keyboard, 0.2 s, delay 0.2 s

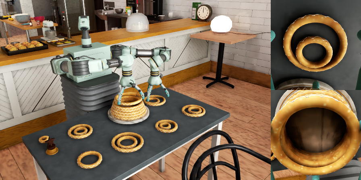R -64 646 1374, 0 100 0, -100 0 7, 142, tips 0 -91 140, 78 45 140, -79 45 140. L 112 716 1553, 0 100 0, 100 0 -8, 142, tips 0 90 142, 78 -45 142, -78 -45 142. Base. Camera 759, -1 40 92, 100 3 0

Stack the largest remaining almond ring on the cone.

R> f1 L> w1
